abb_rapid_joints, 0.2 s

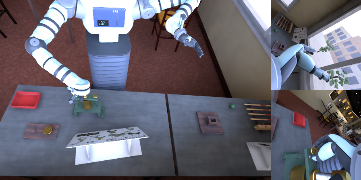R joints 72 45 -85 82 142 -133 -116, 421 -243 237, 0 0 -100, -79 -61 0, 20, tips 11 23 104, 20 55 105, 5 56 105. L joints -13 117 17 138 37 -78 -117, 457 362 617, 94 -28 17, -33 -88 35, 81, tips 13 10 103, 18 -89 104, 3 -89 105. Torso joints 377. Base. Camera 954 -74 1094, -52 21 -83, 18 98 13
T_ROB_R: MoveAbsJ [71.7,44.7,-84.9,82.1,142.2,-133.4,-116.1], vmax, fine, tool0;
T_ROB_R: g_MoveTo 19.7;
T_ROB_R: Set_thumb [11.3,23.3,104.4];
T_ROB_R: Set_index [19.9,54.9,104.8];
T_ROB_R: Set_middle [4.8,56.2,104.9];
T_ROB_L: MoveAbsJ [-13.5,116.7,17.0,138.2,37.3,-77.8,-117.0], vmax, fine, tool0;
T_ROB_L: g_MoveTo 80.6;
T_ROB_L: Set_thumb [12.7,10.3,103.3];
T_ROB_L: Set_index [17.8,-89.0,104.3];
T_ROB_L: Set_middle [3.4,-89.5,105.3];
Set_torso [376.5];
Set_base [0.0,0.0,0.0];

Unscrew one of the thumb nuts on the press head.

T_ROB_R: MoveAbsJ [69.3,45.6,-82.8,92.4,131.3,-139.9,-128.1], vmax, fine, tool0;
T_ROB_R: g_MoveTo 4.6;
T_ROB_R: Set_thumb [11.0,39.1,99.8];
T_ROB_R: Set_index [19.0,49.0,103.1];
T_ROB_R: Set_middle [4.5,48.2,102.1];
T_ROB_L: MoveAbsJ [-13.3,116.5,17.0,138.3,37.5,-78.0,-117.2], vmax, fine, tool0;
Set_base [-0.1,0.1,0.0];
